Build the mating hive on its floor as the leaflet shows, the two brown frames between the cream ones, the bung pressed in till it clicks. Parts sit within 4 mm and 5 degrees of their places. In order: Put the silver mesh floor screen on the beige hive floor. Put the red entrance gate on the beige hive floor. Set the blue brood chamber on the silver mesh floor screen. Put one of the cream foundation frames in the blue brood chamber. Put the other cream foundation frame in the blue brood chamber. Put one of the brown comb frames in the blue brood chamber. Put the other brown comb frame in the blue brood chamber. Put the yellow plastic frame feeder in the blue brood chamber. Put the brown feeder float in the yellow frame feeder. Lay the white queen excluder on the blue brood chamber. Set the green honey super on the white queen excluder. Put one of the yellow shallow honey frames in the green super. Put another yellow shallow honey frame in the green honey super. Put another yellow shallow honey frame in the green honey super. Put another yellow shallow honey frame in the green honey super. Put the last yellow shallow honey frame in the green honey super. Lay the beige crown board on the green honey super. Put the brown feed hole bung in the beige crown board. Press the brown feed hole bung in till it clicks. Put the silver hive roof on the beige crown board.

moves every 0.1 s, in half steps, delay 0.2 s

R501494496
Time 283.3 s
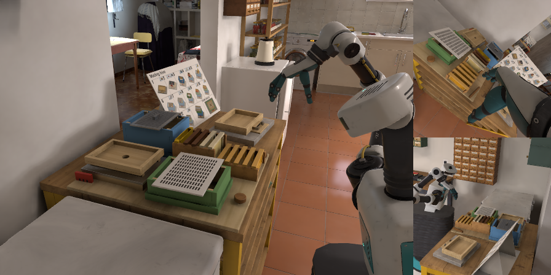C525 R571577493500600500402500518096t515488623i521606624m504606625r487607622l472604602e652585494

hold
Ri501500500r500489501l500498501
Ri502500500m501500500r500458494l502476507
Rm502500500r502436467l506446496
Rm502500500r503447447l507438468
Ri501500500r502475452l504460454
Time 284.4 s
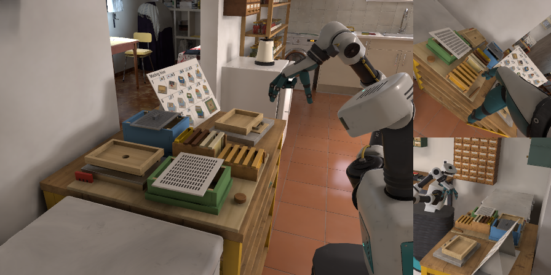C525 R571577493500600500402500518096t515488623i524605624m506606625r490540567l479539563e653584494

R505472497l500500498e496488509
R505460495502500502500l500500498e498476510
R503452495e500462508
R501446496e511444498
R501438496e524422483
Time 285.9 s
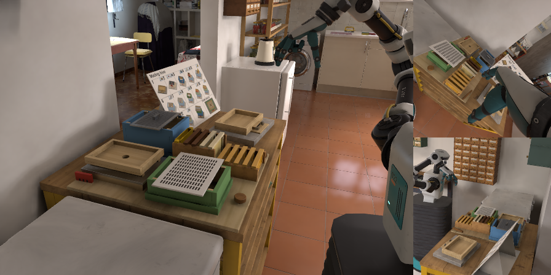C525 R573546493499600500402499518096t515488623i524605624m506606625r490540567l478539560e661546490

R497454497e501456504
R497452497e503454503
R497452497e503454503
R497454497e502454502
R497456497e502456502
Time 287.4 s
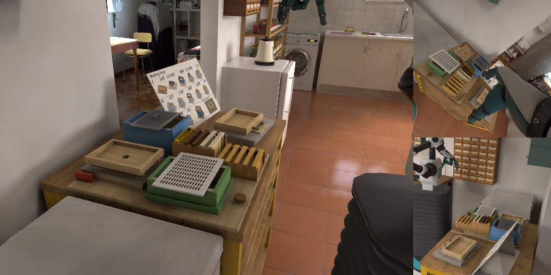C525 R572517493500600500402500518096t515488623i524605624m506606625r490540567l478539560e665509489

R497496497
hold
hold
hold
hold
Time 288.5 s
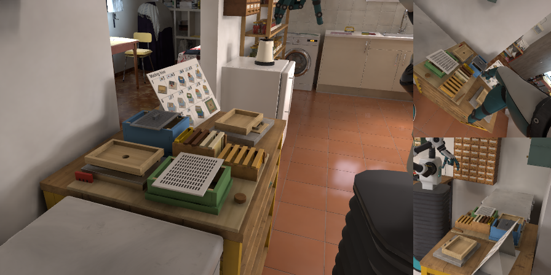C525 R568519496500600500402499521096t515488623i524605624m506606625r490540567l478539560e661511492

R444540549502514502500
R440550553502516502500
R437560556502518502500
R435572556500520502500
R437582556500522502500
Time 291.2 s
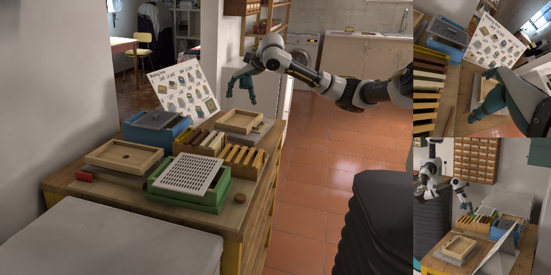C525 R535589530500600500430500571096t515488623i524605624m506606625r490540567l478539560e625576499

B501492510
B503482521
B505473531
B506465540
B508458549
B509453555
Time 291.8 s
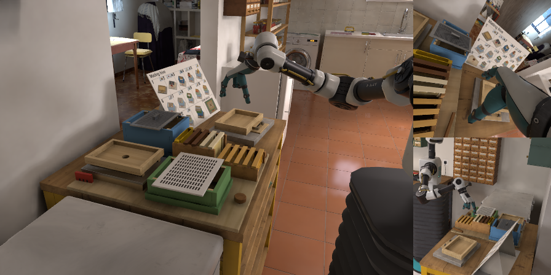C525 R526588531500600500425500567096t515488623i524605624m506606625r490540567l478539560e615575510

B510450558
B510449560
B510450559
B509454555
B508458549
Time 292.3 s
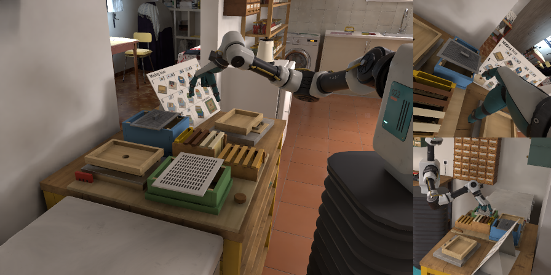C525 R494589534500600500413500550096t515488623i524605624m506606625r490540567l478539560e585576531

B507464542
B505471534
B503480524
B502489513
hold
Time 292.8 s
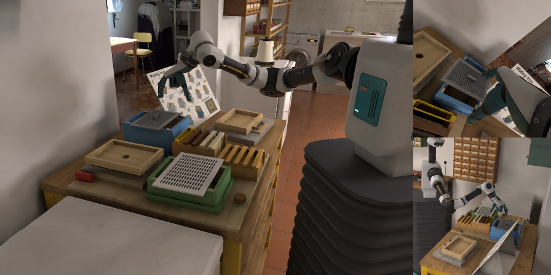C525 R470589531500600500407501536096t515488623i524605624m506606625r490540567l478539560e563576541

hold
hold
hold
hold
hold
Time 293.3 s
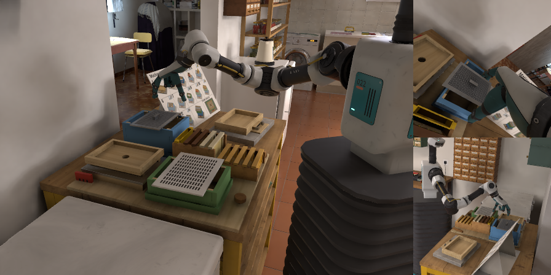C525 R469588529500600500406500534096t515488623i524605624m506606625r490540567l478539560e562576541

hold
hold
R498498498t500501500i500499500m500499500
R487506503t500512501i500485501m500488500
R470518508i500485501
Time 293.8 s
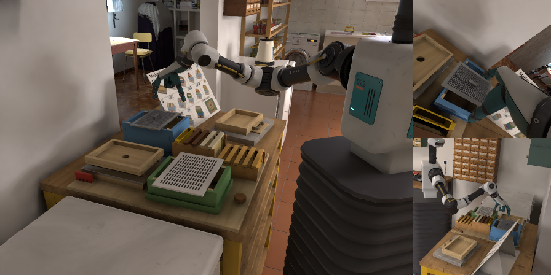C525 R469589530500600500406500534096t515488623i524605624m506606625r490540567l478539560e562576541

R452532512t500514501i500487500m500488500
R442540514502500500500t500511500i500489500m500488500
R448536511t500512500i500488500m500488500
R464526507t500513500i500488500m500488500
R483512503t500512500i500488500m500488500
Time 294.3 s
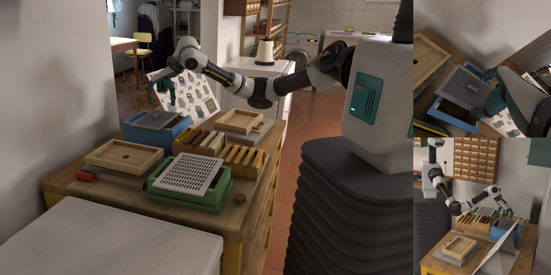C525 R458596534501600499406501534067t515505624i524586625m506589625r490540567l478539560e551587526

R496502501502498500500t500511500i500488500m500488500
Rt500509500i500495500m500488500
Rt500508500i500495500m500495500
R503496497t500503500m500495500
Rt500503500
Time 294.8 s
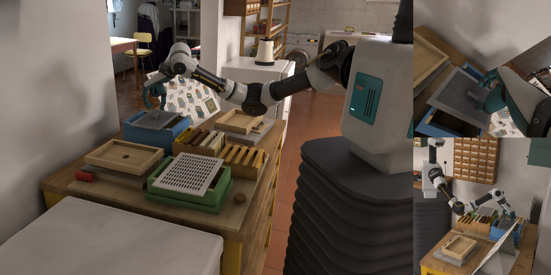C525 R454599535501600500406500533033t515522624i524570625m506571626r490540567l478539560e549588523

Rt500503499i500498499m500496499r500500499l501500499
Rt501512497i499494498m500493498r500500497l501500497
Rt500501500i501500500m501500500r500501500l501500500
Ri500502501m500502501r500500501
Rl500500501
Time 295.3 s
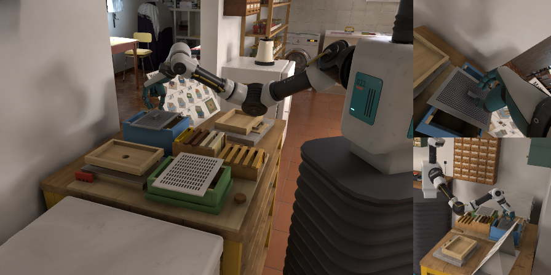C525 R454599534501600501406500533019t516530623i523564624m506564624r490540565l479539558e549588523

hold
hold
R504496501
hold
hold
hold
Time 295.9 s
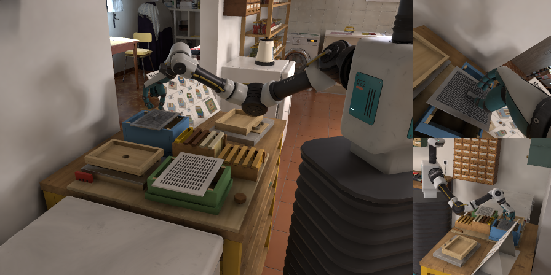C525 R454599535501600501406500533026t515526624i523568626m506567626r490540566l479539560e549588524

R505508497
R505522497500502502500
R505530497
R505528497
R505526497
R503518497
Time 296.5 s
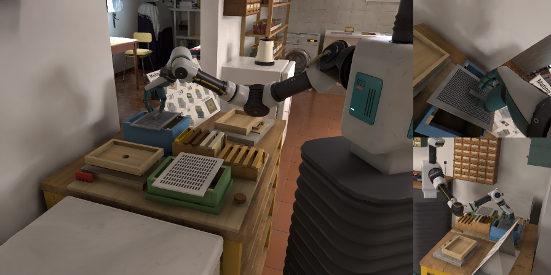C525 R455604534500600500406500534026t515526624i523568626m506567626r490540566l479539560e552590524

R502510498
hold
hold
Rt500505500i500495500m500494500
hold
Rt500505500i500494500
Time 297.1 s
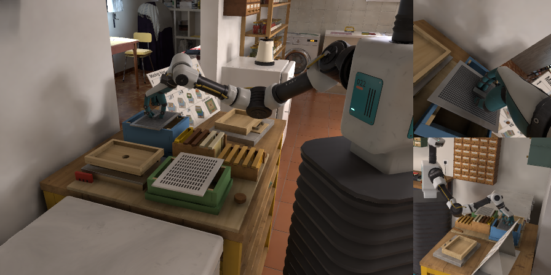C525 R455608534500600500406500534025t515527624i523567626m506567626r490540566l479539560e553591524

Rt500505500i500494500m500494500
Rt500504500i500494500m500494500
Rt500504500i500494500m500494500
Rt500505500i500494500m500499500
Rt500504499i500497499m500497499
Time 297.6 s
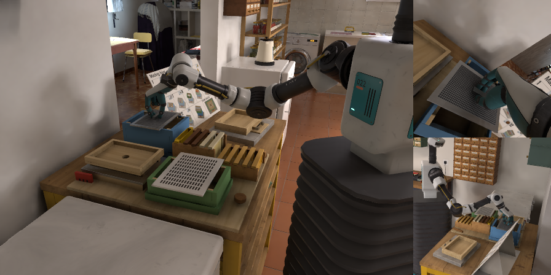C525 R455608534500600500406500534010t515533625i524559626m506558626r490540566l479539560e553591524

Rt501514495i499494497m500493496r500501498l500500498
Rt502523491i497489495m499488494r500500497l501500497
R502494498t503525489i497487494m499487493
R502478498t503525490r500500497l501501497
R505462495500498500500i498487495m500487494r500500497
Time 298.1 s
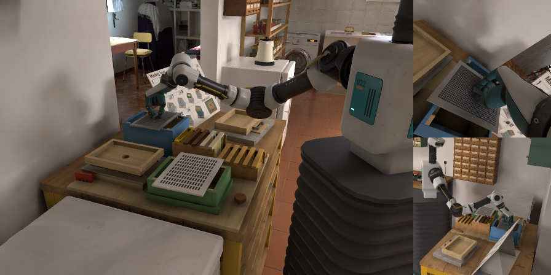C525 R455608534500600500406500534007t515535624i523557625m506557625r490540564l479539557e553591524

R516450475502494500500l500500498
R529452453502490500500r500500497l500500498
R534462446502488500500
R530476453500488500500r500501497l500501498
R520488472
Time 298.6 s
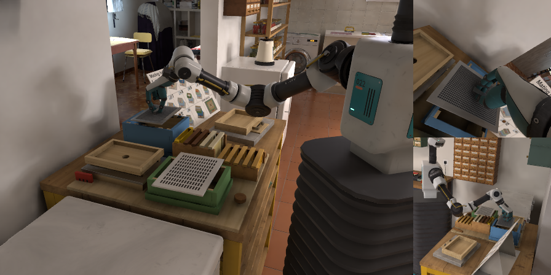C525 R459599527499600501404499529006t516535624i524556625m507556626r490540560l479540554e553590526

hold
Rr500501498l500501498
hold
hold
Rr500501499
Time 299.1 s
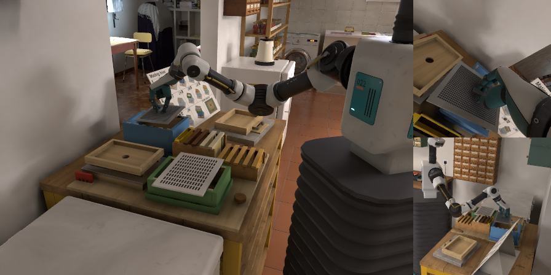C525 R461598524500600501403499526006t516535624i524556625m507556626r490541557l478541552e555590527

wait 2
B498499496
B492497485
B484494469
B476491454
B469489442
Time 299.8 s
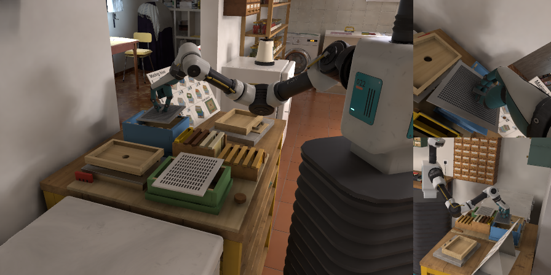C525 R465598529500600501404500528006t516535624i524556625m507556626r490542556l478541551e562589532

B464488433
B462488429
B462488430
B465489435
B470490444
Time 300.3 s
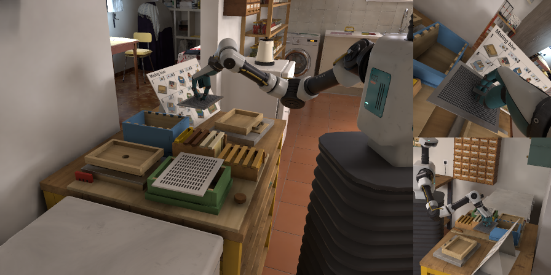C525 R508598571500600501413499549006t516535624i524556625m507556626r490542556l478541551e604589552

B478493457
B486495472
hold
hold
R492500498
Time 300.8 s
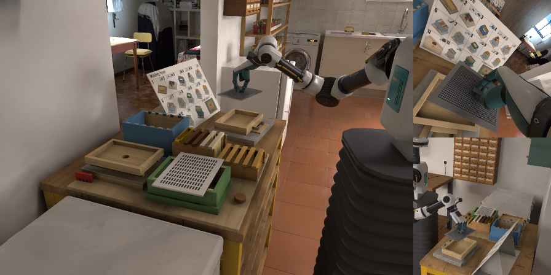C525 R543597592499600501422499563006t516535624i524556625m507556626r490542556l478541551e629590557

hold
hold
hold
Rt504525489i497488495m498487493r499501500
hold
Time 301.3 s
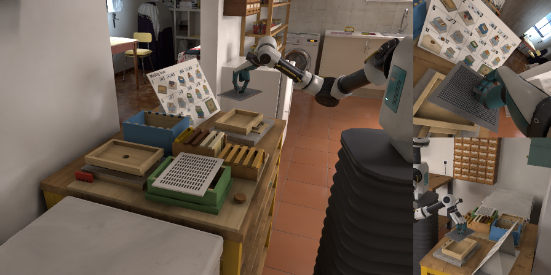C525 R542598592500600501422499563006t516535624i524556625m507556626r490542556l478541551e629590558

hold
hold
R501498496
R501510494500496500500
R501528488500492500500
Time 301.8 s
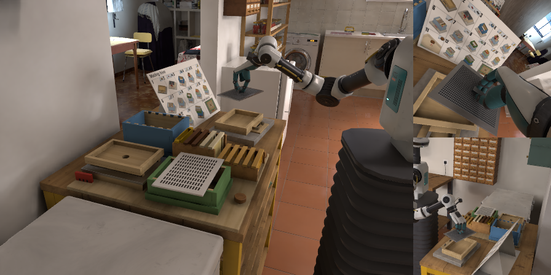C525 R542598592500600501422499563006t516535624i523557626m506556625r490543556l478541551e629590557

R499548484502488500500
R499564477502486500500
R501572476500484500500t502524490m499488494
R501568476500486502500
R502554482502488502500
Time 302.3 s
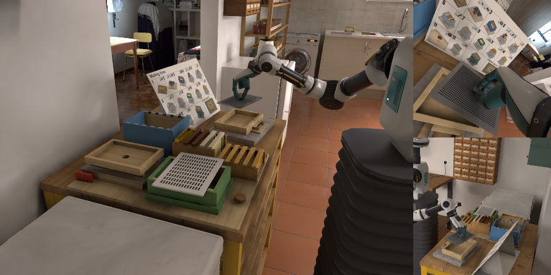C525 R541610589500600502417499555006t516535624i523557626m506556625r490543556l478541551e634595555

R501536486502490500500
R502518490
hold
hold
R500494498
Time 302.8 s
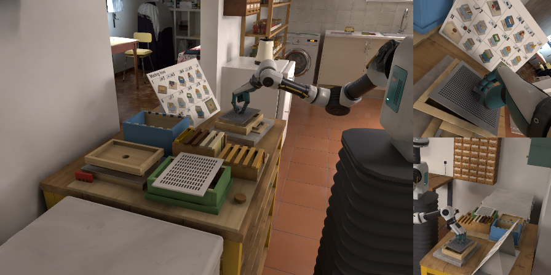C525 R541621585500600502412499548006t516535624i523557626m506556625r490543556l478541551e637598553

hold
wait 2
R500496498498494508500
R503498497499490516500t501524490
R505498497498488518500
R503498495499492514500
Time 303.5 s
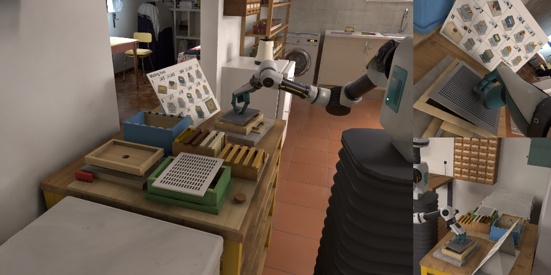C525 R541621585496600501411496546006t516535624i523557626m506556625r490543556l478541551e642596555

R501500496
R501506496500498502500
R500508498
R502506498
R504502499
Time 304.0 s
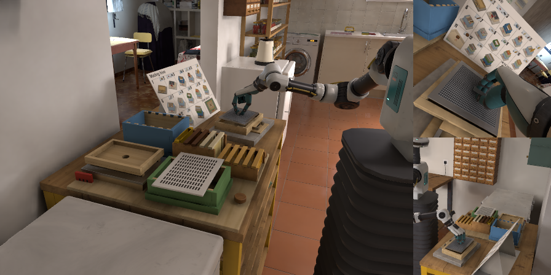C525 R541623585488599500410489541006t516535624i523557626m506556625r490543556l478541551e647593558

R508498500
R508496500
hold
R502500498501500496500
R500502498500500492500
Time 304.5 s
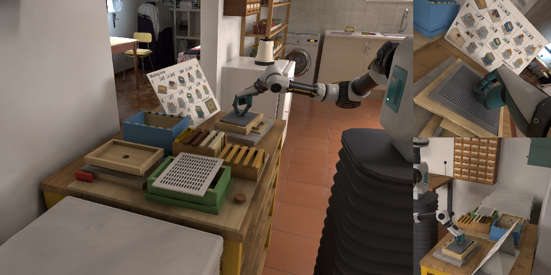C525 R542624585488599500410489541006t516536624i523557626m506556625r490543556l478541551e648592558

R500504498500500492500
R500502498499500494500
R500504498501500494500
R498506498502500492500
R497508495
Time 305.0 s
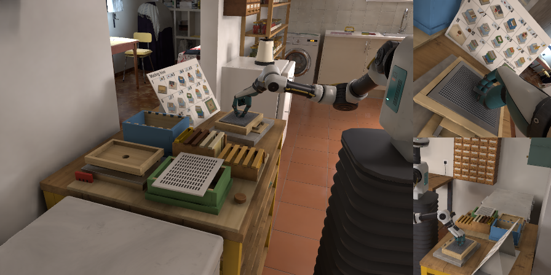C525 R542625586493600500409494541006t516536624i523557626m506556625r490543556l478541551e644595556

R499506496
R498506498t500524491
R500506498
R500506498
R501504496
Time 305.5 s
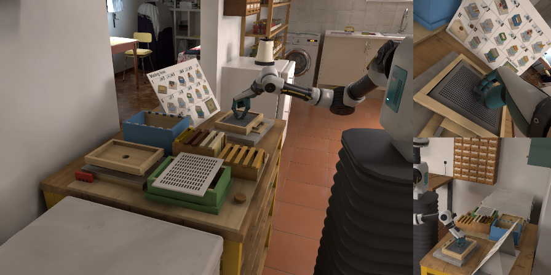C525 R542628585497600501409497541006t515535624i523557626m506556625r490543556l478541551e641598553

hold
hold
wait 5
R500498498t500512496i499493498m500494498
Rt500501500i500499500m500499500
Rt500498500i500502500m500502500
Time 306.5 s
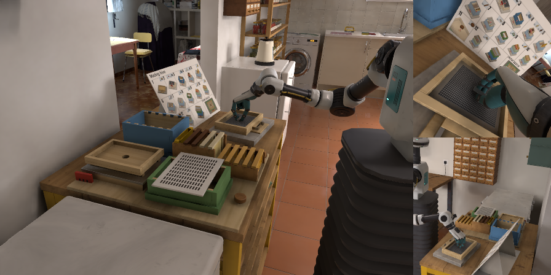C525 R542630585496600501409496541006t515535624i523557626m506556626r490543556l478541551e641599553

R502496498t500496500i500504500m500504500
Rt500491499i500509499m500510499r500499502l500499501
Rt500491499i500509499m500510499r500498504l501498505
Rt500495500i500505500m500506500r500499503l500499504
Rt500499500r500499506l500499503
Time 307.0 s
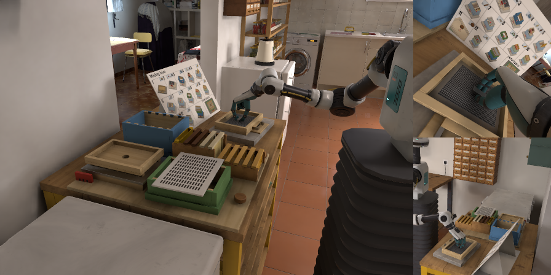C525 R542630585496600501409496541019t515529624i523564625m506563626r490542557l478541551e641599553

R500488498m500499500l500500502
R500474498r500499505
R500462498l501500502
R501458496
R501466496r500500501l501500502
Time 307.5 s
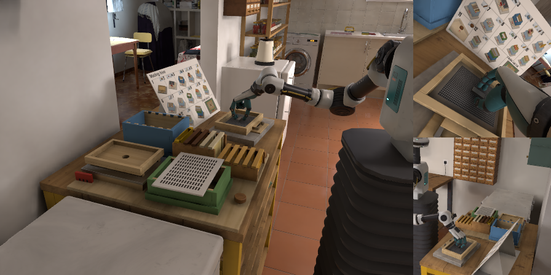C525 R542627585496600501409496541025t515526624i523567626m506567625r490540564l478539556e642597554

R500482498
Rl500500502
hold
hold
hold
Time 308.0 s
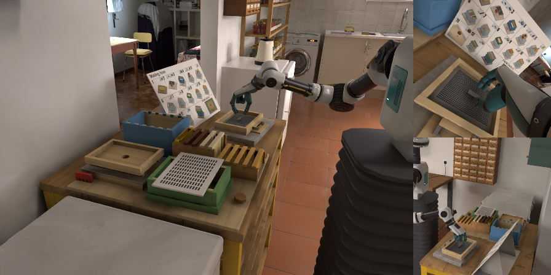C525 R542622585496600501409496541025t515526624i523567626m506567625r490540566l478539559e641595556

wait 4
Rt499500501i500502500
Rt499492502i499512502m499492494
Rt499478502i496525502m499481478
Rt500467500i494533499m500479462
Rt501469497i493527496m500485461
Ri496515496m500495473
Ri497506498m501499489
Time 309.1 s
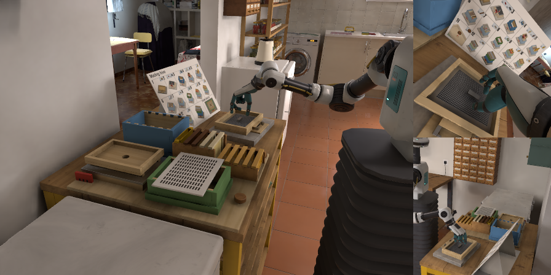C525 R542622585496600501409496541055t514501626i519596627m505546596r490540566l478539559e641595556

Rm501500494
Rm501500496
R505490503500504498500t500511501i500488501
R513476515501510496500
R526460532504520493500t500515501i500487501
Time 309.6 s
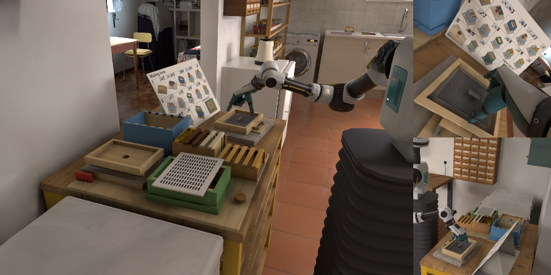C525 R542622585496600501409497541071t515488623i515605624m506543575r490540566l478539559e641595556

R537446549506528491500t500507501i500494501
R546440563508534490500t501524500i501477500m500500498r500500498l501500498
R550438572509536488500t500508500i500492500m500500499r501500500l501500500
R551442576511534488500t501521498i501481498m500500498r500500498l501500498
R547446576510532490500t499489499i499513499m500500501r500500501l500500501
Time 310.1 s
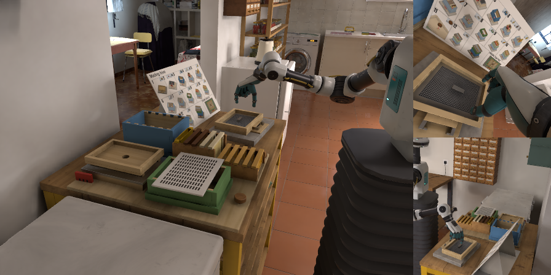C525 R550611597504600505420500560035t516512625i516580626m507543573r490540565l479539558e644584563

R543454568510528494500
R534464552507522495500i499515500
R522478531505514497500
R510488512
hold
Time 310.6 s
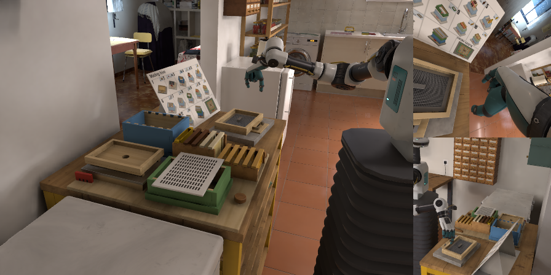C525 R561600615513599510438500578046t515505624i515589625m506543574r490540566l479539559e645575568

R501496496
hold
hold
B503502506
B508506515
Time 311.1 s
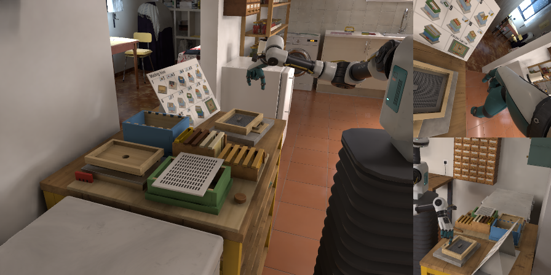C525 R562600616513599510438500579047t515504624i515590625m506543574r490540566l479539559e645575568

B515511527
R491498494500500498500 B520516537
R491498494 B526521548
B530525557
B534528565
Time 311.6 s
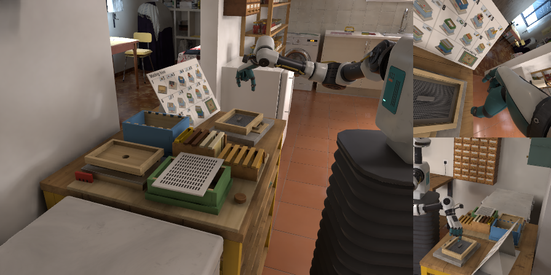C525 R540600604512599511432500573047t515504624i515590625m506543574r490540566l479539559e622576561

B537530571
B540533576
B542535581
B542536581
B542536581
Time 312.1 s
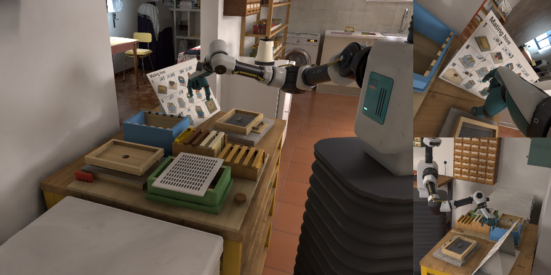C525 R477600552509599514414501551047t515504624i515590625m506543574r490540566l479539559e572575537

B541536581
B539533577
B537531572
B534528566
B531525559
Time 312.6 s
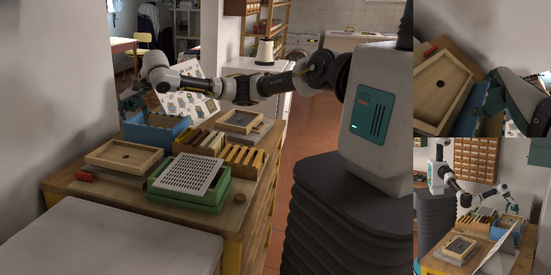C525 R431600483505599516403501524047t515504624i515590625m506543574r490540566l479539559e526575497

B526521549
B521517539
B515512529
B510507519
hold
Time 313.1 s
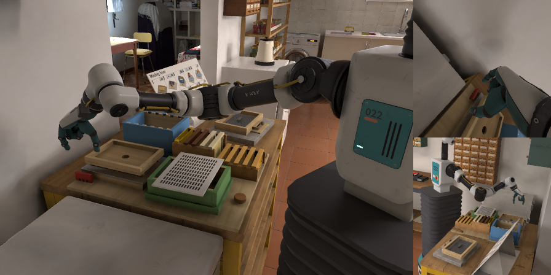C525 R415600440502599517400501508047t515504624i515590625m506543574r490540566l479539559e506575467

hold
hold
hold
hold
hold
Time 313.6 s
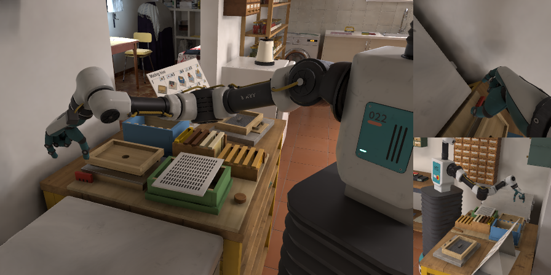C525 R413600435502599516400500506047t515504624i515590625m506543574r490540566l479539559e504575464

hold
hold
R502498502
R497508514502504500500
R492522529504508499500
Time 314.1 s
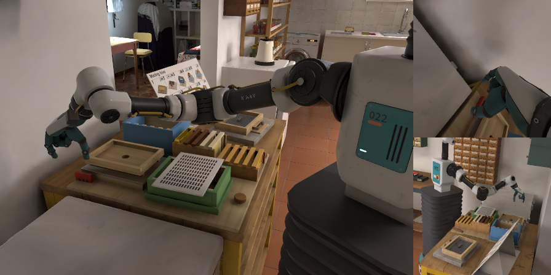C525 R413600434501599516400500506047t515504624i515590625m506543574r490540566l479539559e504575464

R486540548504512499500
R480550565506514499500
R480558575506516499500
R481560578508518500500
R484558576508518500500
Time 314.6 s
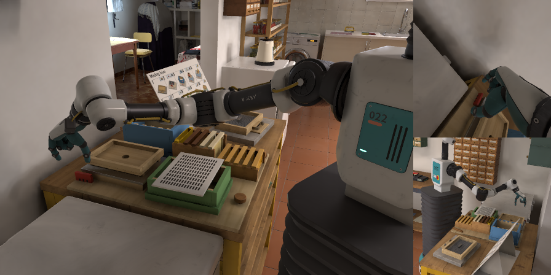C525 R409609446504598520401501515047t515504624i515590625m506543574r490540566l479539559e505578464

R487554571508516502500
R492542558506512501500
R496530540504508501500
R500512520
R503502507502502500500
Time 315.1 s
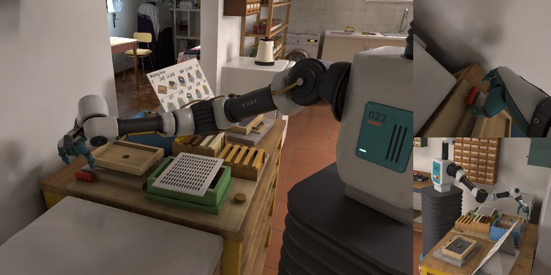C525 R405623464508597524404501528047t515504624i515590625m506543574r490540566l479539559e505583460

hold
hold
hold
hold
hold
R502508498500502502500
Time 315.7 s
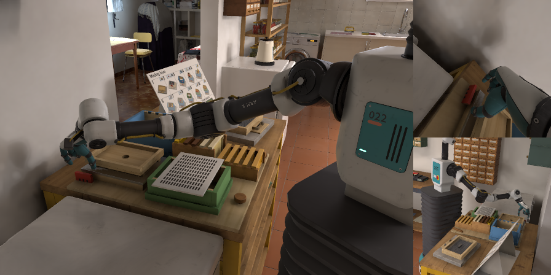C525 R405625466508597525405500530047t515504624i515590625m506543574r490540566l479539559e505584459

R502520500
R504528501
R504526499
R504526499
R502520498
hold
